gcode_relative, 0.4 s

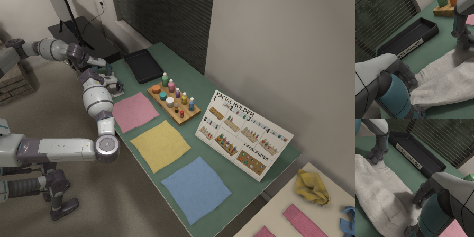R 735 14 28, 1 0 -100, 99 16 0, 57, tips 21 19 153, 30 96 155, 6 96 154. L 757 215 26, -1 0 -100, -98 18 1, 57, tips 21 -19 153, 30 -96 155, 6 -96 154. Base. Camera 469 -1043 1054, 36 48 -80, 79 -61 -1

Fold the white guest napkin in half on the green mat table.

T1 G91 G1 X5.5 Y-0.7 Z0.1 A0.0 B0.0 C0.0 S56.4
T2 G91 G1 X6.2 Y-1.3 Z-0.2 A0.0 B0.0 C0.0 S56.7
